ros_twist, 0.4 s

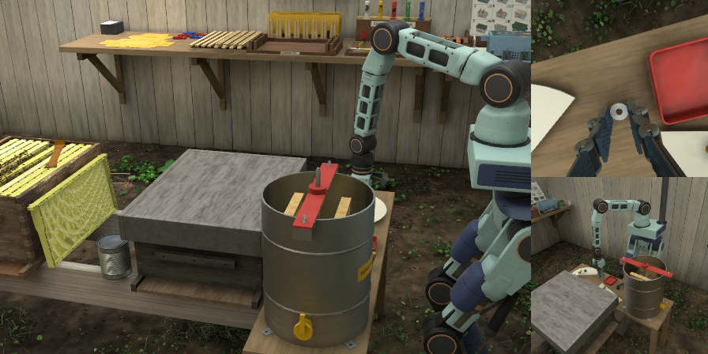R 404 -212 42, -1 1 -100, 1 100 1, 22. Base. Camera 232 1605 1000, 24 -88 -40, -97 -25 -2

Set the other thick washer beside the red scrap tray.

twist: {linear: {x: -0.001, y: -0.001, z: -0.052}, angular: {x: 0.00, y: 0.00, z: 0.00}}
gripper: {position: 0.000}
cmd_vel: {linear: {x: 0.000, y: 0.000}, angular: {z: 0.000}}
